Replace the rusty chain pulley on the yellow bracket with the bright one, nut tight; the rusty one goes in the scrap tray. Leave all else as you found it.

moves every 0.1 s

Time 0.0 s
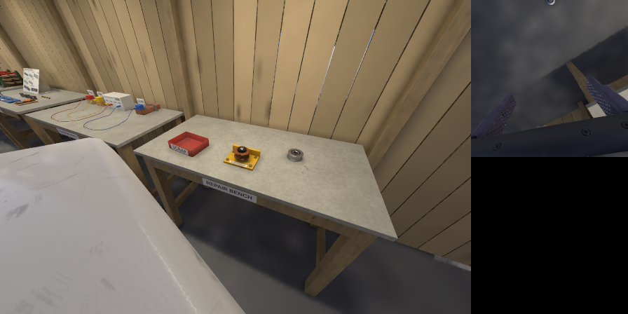C536 R616576254500600501428500569110e570548181

hold
B502501504
B508503513
B516506526
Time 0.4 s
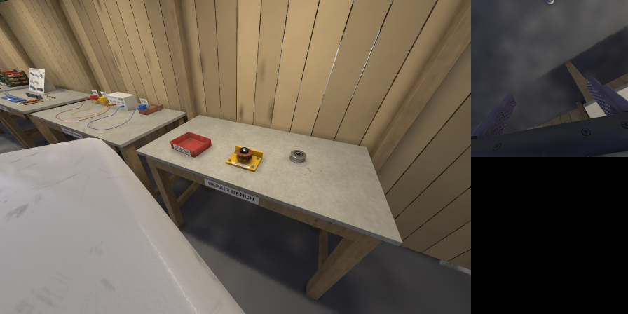C536 R616576254500600501428500569110e569548180

B524509539
B531512550
B537514559
B541516566
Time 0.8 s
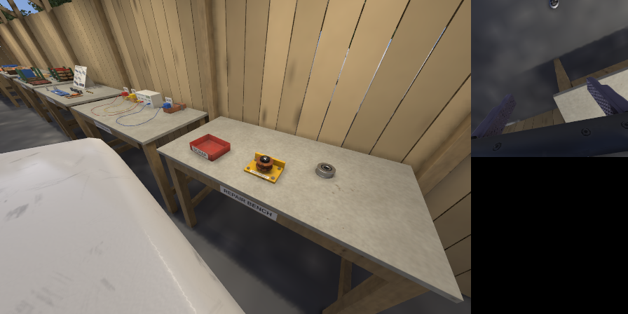C536 R616576254500600501428500569110e568548177

B543518571
B545519574
B545519574
B543518571
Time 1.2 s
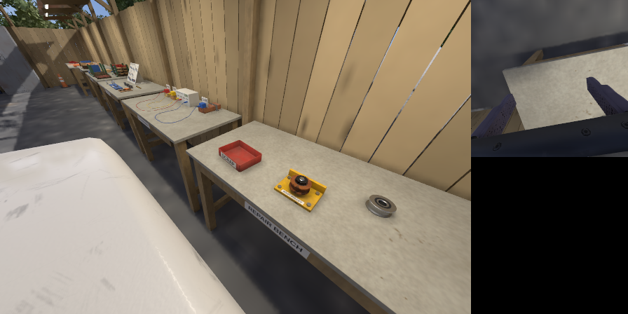C536 R616576254500600501428500569110e568548176

B540516566
B536514560
B530512551
B524509539
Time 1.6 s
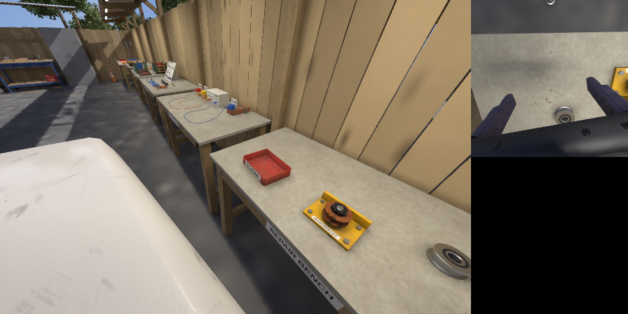C536 R616576254500600500428500569110e569548178

B516506526
B508503514
hold
hold
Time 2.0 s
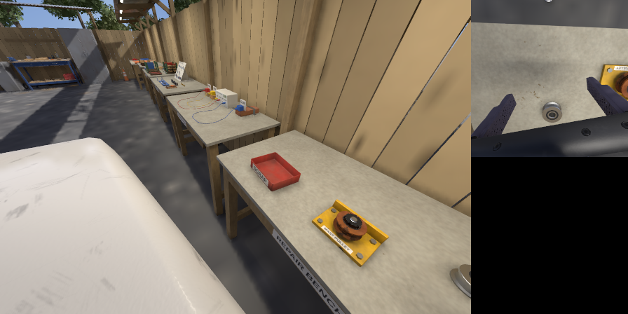C536 R616576254500600501428500569110e570548182

hold
hold
hold
hold
R499500502500501500460
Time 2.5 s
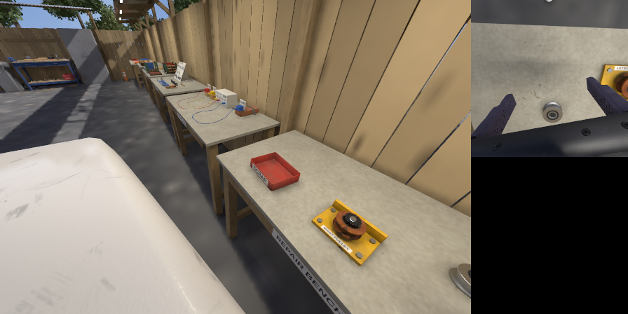C536 R616576254500600501428500569110e570548181

R497503511500505500460
R493505523499510500460
R489508536499512500500e515495519
R486510546500512500500e522500524
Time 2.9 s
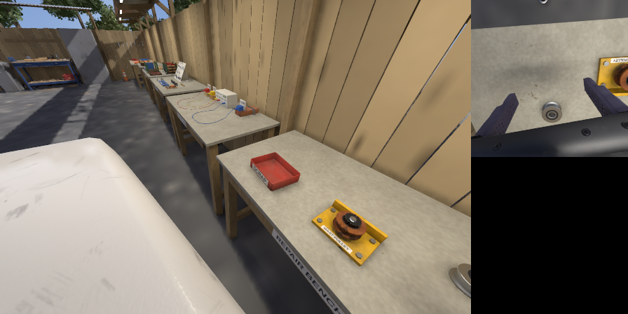C536 R613578263500600500437500577094e573546186

R485510550501513500471e523499528
R485510549500513500500e524502531
R485511549500513500500e525505534
R485511550501512500500
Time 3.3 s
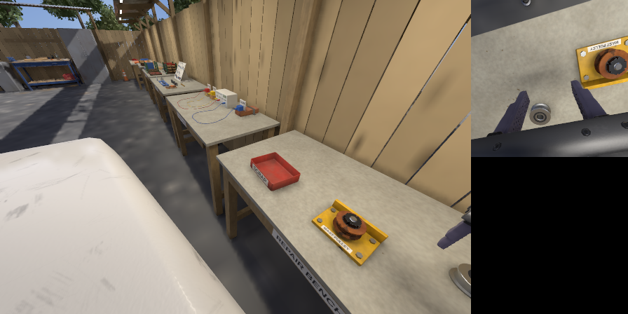C536 R607583284500600499452500588065e584547199

R485510550501512500500
R485510549500513500500
R485511549500513499500e518503542
R486514548501513499500e517507542
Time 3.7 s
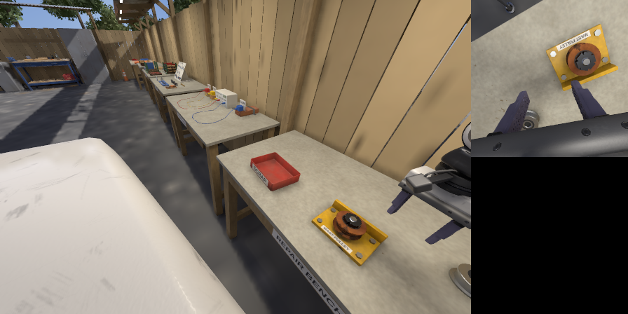C536 R600587305500600499470501595065e591546217

R487522543501512500500e512506538
R489529536500512500500e509506532
R493529523500513500500e509514520
R497525511501512500500e510521509
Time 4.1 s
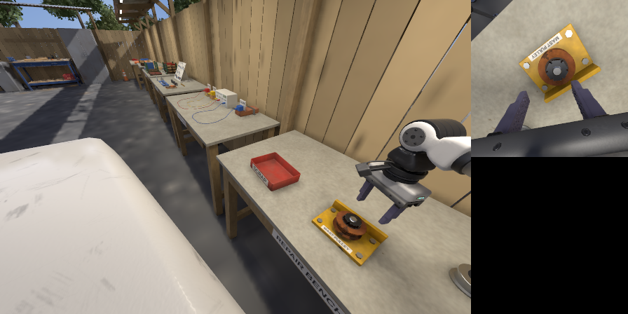C536 R596598320500600499488501599065e596549230

R499515503501507500500e506515501
Re502506500
hold
R500500500
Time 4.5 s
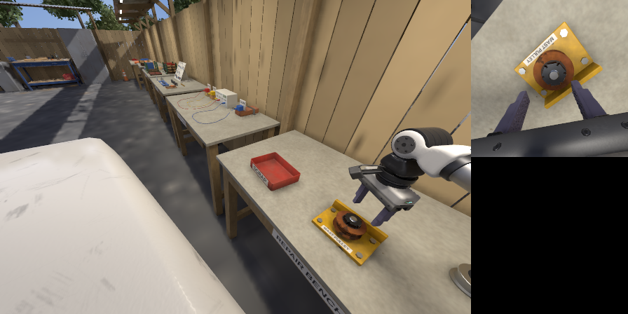C536 R595602321500600500494500600065e597553231

R500501500500499500500
R499504501500493500500
R498508502500486500500
R498512503500483500500
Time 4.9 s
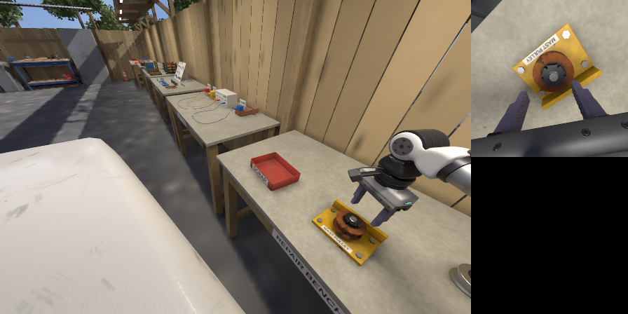C536 R595603322500600500484500599065e598555232

R497514504500482500500
R497516504500482500500
R497518504500483500500e503509504
R498517503500485500500
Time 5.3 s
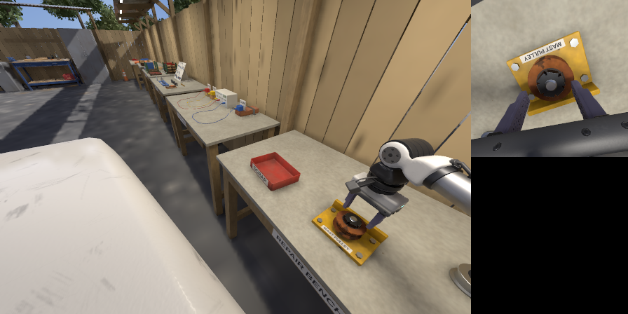C536 R594610323500600500459500591065e600560233

R498515502500488500500
R499513501500493500500
R500510500
R500506500
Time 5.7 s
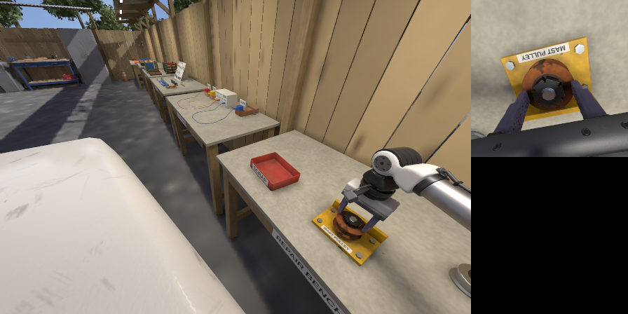C536 R593616324500600500449500586065e600564234

hold
hold
R500500500500500500460
R500500500500500500460
R500500500500500500460
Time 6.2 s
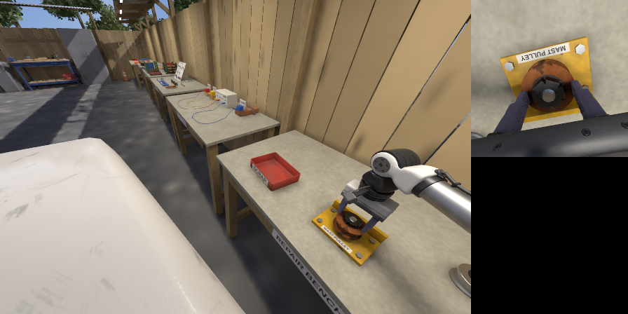C536 R593617324500600500449500586062e601564234

hold
R500500500500500500460
R500500501500500500460
R500500501501500500490
R500500501501500500490
R500500501500500500490
hold
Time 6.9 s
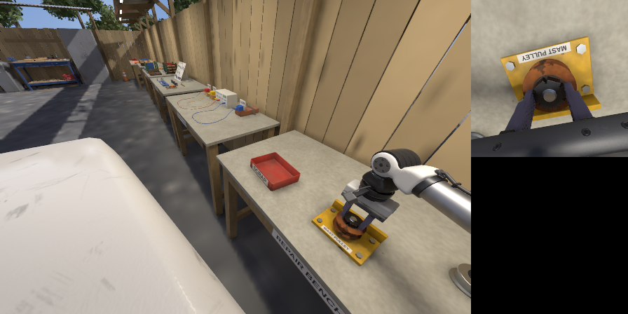C536 R593617324500600500449500586044e601564234

hold
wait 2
R500500501500492500500
R500500500500483500500
R500500500500472501500
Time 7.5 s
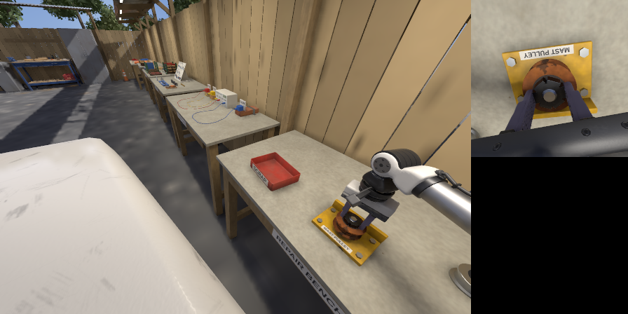C536 R594617324501600500436500577044e601565234

R500500500500462501500e501506500
R500500500500453501500
R500500500500447501500
R500500500500445501500e502511502
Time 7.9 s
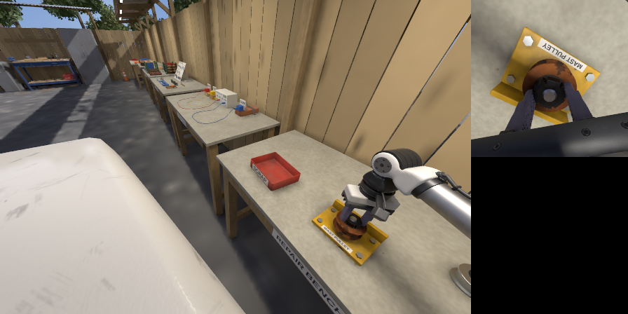C536 R593616324501600500402501517044e601569234

R500499500500444501500
R500499500499444501500e501507503
R500499500499444501500
R500499500499444501500e501507504
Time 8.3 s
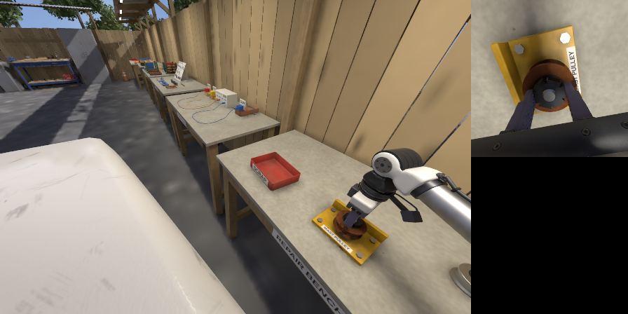C536 R593616324501600501420501439044e602573234

R500499500499444501500e501504501
R500499500499444501500e499490500
R500499500499444501500
R500499500499444501500e500500503
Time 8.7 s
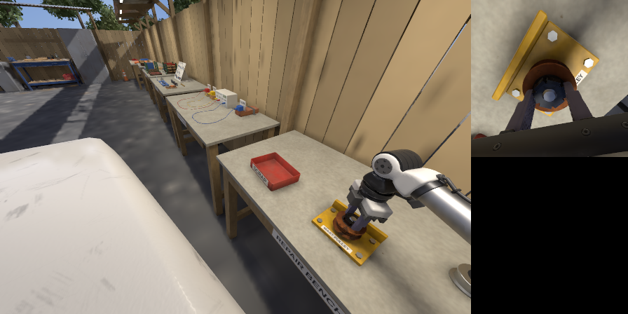C536 R593617324500600501490501400044e602573234

R500499500498444500500
R500499500498444500500e501503503
R500500500498444500500e499490501
R500500500498444500500e499490501
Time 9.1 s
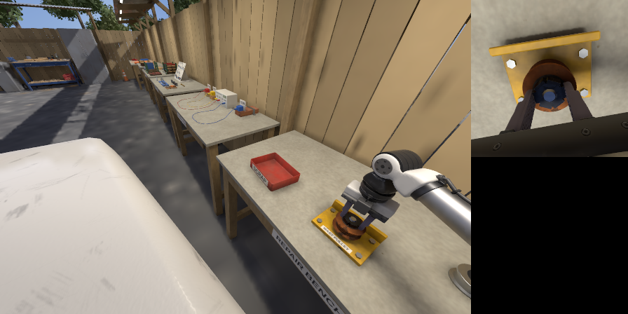C536 R593617324500600501559501419044e602573234

R501500500498445500500
R500500500499447500500e501506504
R500500500499453499512
R500500501499471499500
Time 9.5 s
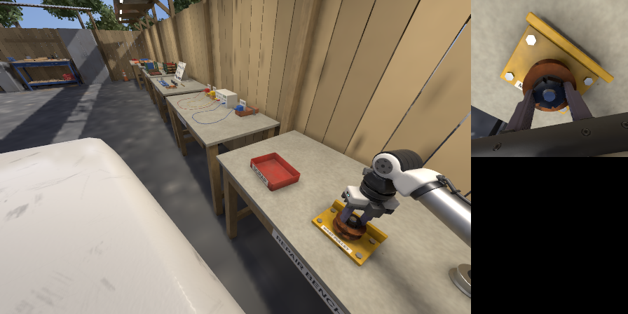C536 R593617324500600501599500487044e602575234

R500500501499489500500
hold
R500500500
hold
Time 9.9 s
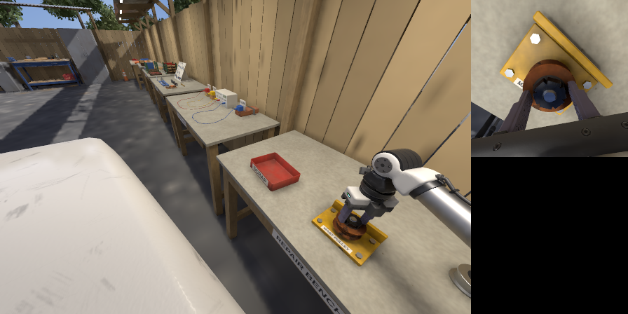C536 R593617324500600500600500491056e602576235

R500500499500503499500
R500500500500520499500e499493499
R500500500500538500500
R500499500500550500500e499492498
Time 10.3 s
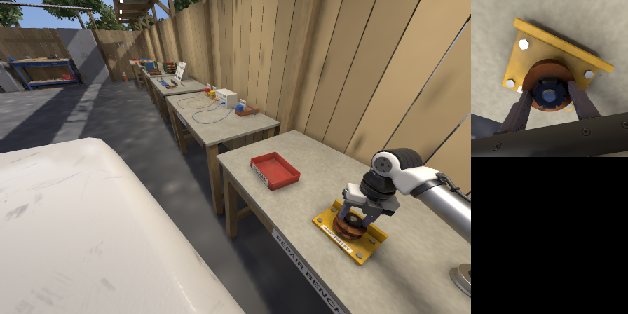C536 R594616324500600500590500456056e602573235

R500500500500554500500
R500500500500555499500e499491497
R500500500500556499500e498487498
R500500500500556500500
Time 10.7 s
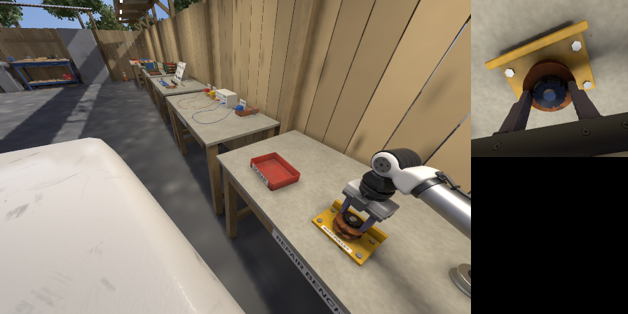C536 R593616324500600500529500404056e602569234

R500500500501556500500e498490498
R501500500500556500500
R500500500500556500500e497486499
R500500500500555499500
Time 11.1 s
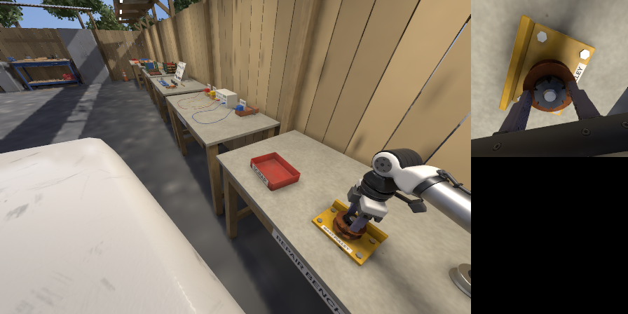C536 R593616324500600500449500414056e601565234

R500500500500555499500e497486499
R500500500500556500500
R500500500500556500500e496485499
R500500500500556500500
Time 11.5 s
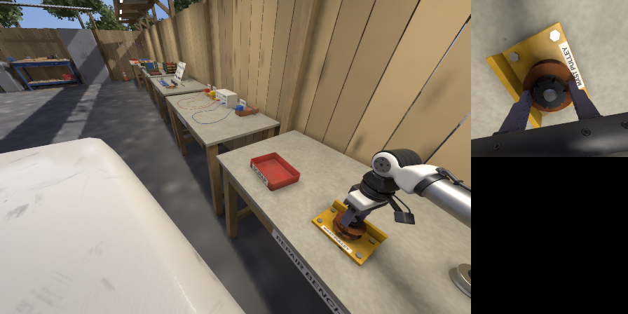C536 R594617324500600500402500479056e599559233

R500499500500556499500e495484499
R500500500501555500500
R500500500500555500500e500500499
R500500500500556500500
